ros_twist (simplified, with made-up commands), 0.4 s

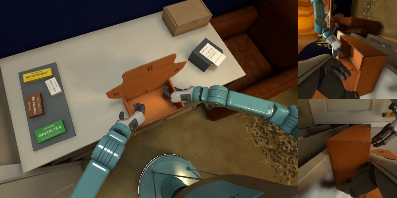R 530 -132 778, 74 -2 -67, 3 100 0, 4, tips 15 36 124, 23 54 126, 5 56 124. L 492 88 849, 67 0 -74, 0 100 1, 42, tips 15 -19 125, 21 -75 125, 4 -75 125. Base. Camera 345 125 1454, 25 -20 -95, -43 -90 8

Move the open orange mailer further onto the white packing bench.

right_twist: {linear: {x: 0.000, y: 0.000, z: 0.011}, angular: {x: 0.00, y: 0.00, z: 0.00}}
right_gripper: {position: 0.000}
right_thumb: {thumb_x: 0.000, thumb_y: 0.000, thumb_z: 0.000}
right_index: {index_x: 0.000, index_y: 0.000, index_z: 0.000}
right_middle: {middle_x: 0.000, middle_y: 0.000, middle_z: 0.000}
left_twist: {linear: {x: 0.046, y: -0.005, z: -0.091}, angular: {x: -0.01, y: -0.21, z: 0.06}}
left_gripper: {position: 0.030}
left_thumb: {thumb_x: 0.000, thumb_y: -0.017, thumb_z: 0.000}
left_index: {index_x: 0.000, index_y: 0.008, index_z: -0.002}
left_middle: {middle_x: 0.000, middle_y: 0.011, middle_z: 0.000}
cmd_vel: {linear: {x: 0.000, y: 0.000}, angular: {z: 0.000}}
